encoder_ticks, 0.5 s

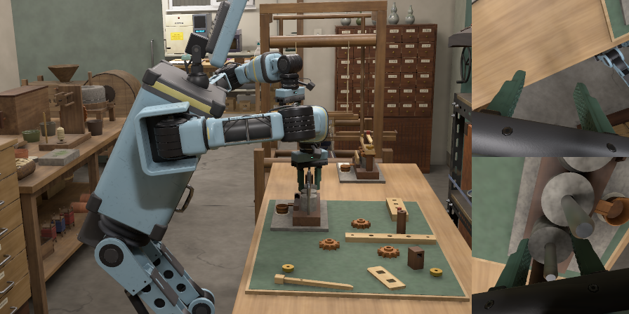R joints 123 4 -102 88 -83 78 -31, 465 47 95, 0 0 -100, -92 -40 0, 49. L joints 147 67 -100 114 107 -101 1, 428 347 262, 0 0 -100, -72 -69 0, 62. Torso joints 400. Base. Camera 254 -1863 671, -1 97 -24, 100 1 -3
3453,2097,883,3053,1103,2940,1699,49,3718,2814,907,3347,3266,901,2060,62,400,0,0,2048

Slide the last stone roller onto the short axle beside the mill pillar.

3451,2096,882,3053,1101,2939,1700,64,3718,2814,907,3347,3266,901,2060,62,400,0,0,2048
